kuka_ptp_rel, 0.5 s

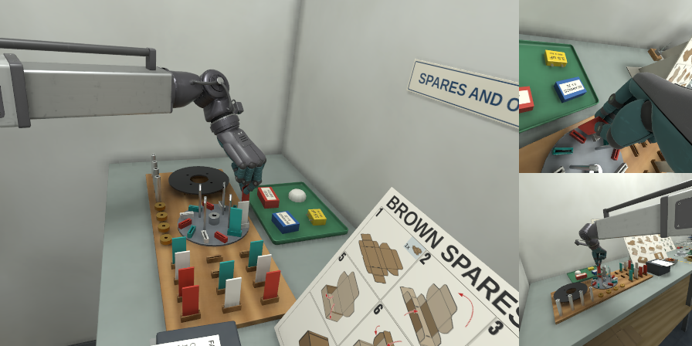R joints -7 87 214 -34 -77 78, 797 -3 960, 0 3 -100, 41 -91 -3, 0, tips 15 41 122, 23 54 121, 7 54 123, -8 29 65, -17 31 57. Torso joints 705. Base. Camera 439 -605 1335, 49 76 -43, 86 -50 9

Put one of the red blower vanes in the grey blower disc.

PTP_REL {A1 -0.25, A2 -0.19, A3 2.3, A4 -0.35, A5 -0.57, A6 0.32}
